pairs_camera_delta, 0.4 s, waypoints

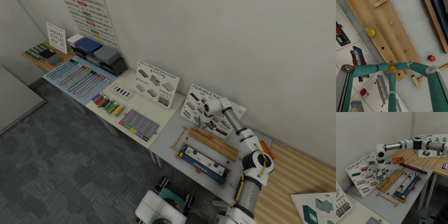R 258 120 1055, 0 53 85, -100 -5 3, 11, tips 0 -12 197, 10 7 198, -10 6 198. Base. Camera 1042, 0 -53 -85

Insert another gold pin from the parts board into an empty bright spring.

position x=-29 y=+90 z=-113 rotation rx=+0.0 ry=+0.0 rz=+0.0 grip=+13 thumb thumb_x=+0 thumb_y=+22 thumb_z=-9 index index_x=-29 index_y=-18 index_z=-16 middle middle_x=+29 middle_y=-18 middle_z=-15 | base forward=+0 left=+0 turn_left=+0.0
